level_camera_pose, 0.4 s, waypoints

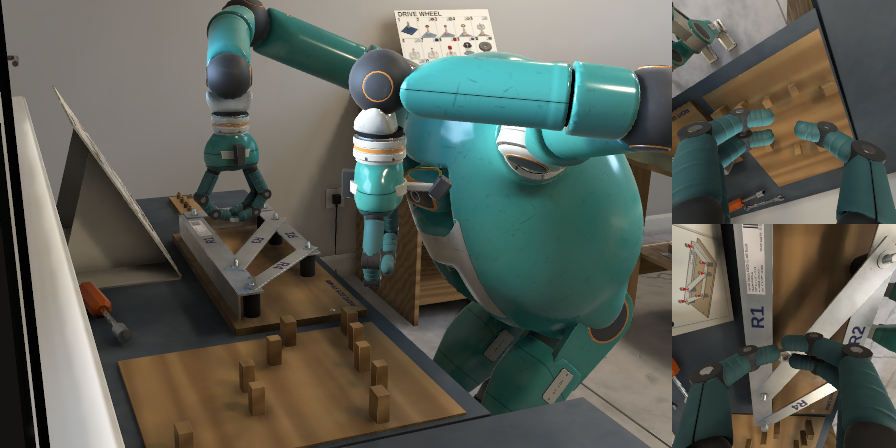R -165 415 1336, 0 100 0, 89 0 46, 4, tips 0 -12 130, 12 6 129, -12 12 131. L 51 367 947, 0 100 1, -15 1 -99, 19, tips 0 19 129, 12 -18 131, -12 -17 130. Base. Camera 504, 0 30 95, 100 -1 0
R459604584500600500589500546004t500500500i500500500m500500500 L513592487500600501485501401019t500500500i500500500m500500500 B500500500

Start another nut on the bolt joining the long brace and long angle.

R463606562500600500539500592000t500502498i500501500m500497498 Lm500499500
